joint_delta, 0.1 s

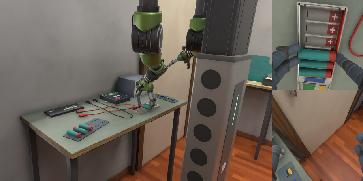R joints 72 -17 107 60 -81 34, 339 -533 217, 58 -49 -65, -65 -76 0, 126, tips 0 -75 146, 12 74 147, -12 74 147. L joints -65 3 68 -42 -60 -97, 307 -118 29, 0 0 -100, 100 0 0, 60, tips 0 39 145, 12 -38 147, -12 -38 146. Torso joints 828. Base. Camera -324 736 404, 61 -75 -27, -76 -64 5

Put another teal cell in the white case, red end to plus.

Ri500500500m500500500 L500501497499501501503t500502500i500498500m500498500 B500500500
